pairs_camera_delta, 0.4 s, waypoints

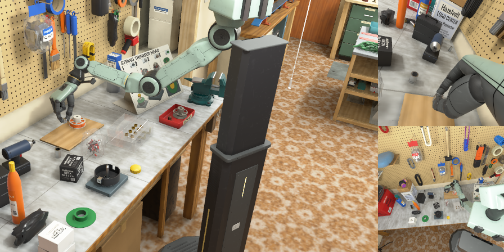R -570 -36 1947, -3 94 35, -71 23 -66, 0, tips 19 44 148, 21 72 150, 9 54 76, -13 52 68. Base. Camera 1128, 10 -86 -50

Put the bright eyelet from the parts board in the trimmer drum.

position x=+57 y=+14 z=-154 rotation rx=+0.2 ry=-5.2 rz=-3.7 grip=-1 thumb thumb_x=+2 thumb_y=+18 thumb_z=-6 index index_x=+3 index_y=-18 index_z=-6 middle middle_x=+0 middle_y=+0 middle_z=+0 ring ring_x=+0 ring_y=+0 ring_z=+0 | base forward=+0 left=+0 turn_left=+0.0
